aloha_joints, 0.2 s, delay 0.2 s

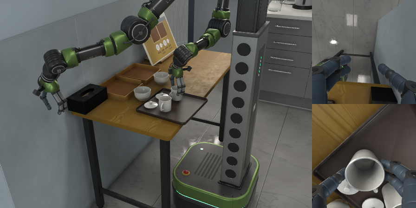R joints -78 4 83 -36 -103 -67, 219 131 62, 0 0 -100, -79 61 0, 57, tips 0 -37 145, 12 38 146, -12 37 146. L joints 53 44 39 35 -65 117, 520 714 171, -2 -4 -100, 100 -1 -2, 52, tips 0 36 145, 12 -33 146, -12 -33 146. Torso joints 724. Base. Camera -438 1542 826, 43 -77 -48, -88 -47 -3
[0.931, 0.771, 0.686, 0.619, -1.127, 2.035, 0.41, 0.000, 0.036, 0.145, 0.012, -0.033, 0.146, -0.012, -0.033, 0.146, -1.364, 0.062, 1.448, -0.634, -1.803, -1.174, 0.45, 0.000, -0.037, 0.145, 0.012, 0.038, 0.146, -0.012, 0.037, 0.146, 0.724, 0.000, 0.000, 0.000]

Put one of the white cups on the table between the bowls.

[0.931, 0.770, 0.687, 0.618, -1.127, 2.035, 0.41, 0.000, 0.036, 0.145, 0.012, -0.033, 0.146, -0.012, -0.033, 0.146, -1.176, 0.055, 1.533, -0.608, -1.883, -1.146, 0.33, 0.000, -0.019, 0.142, 0.012, 0.024, 0.144, -0.012, 0.023, 0.144, 0.725, 0.000, 0.000, 0.000]
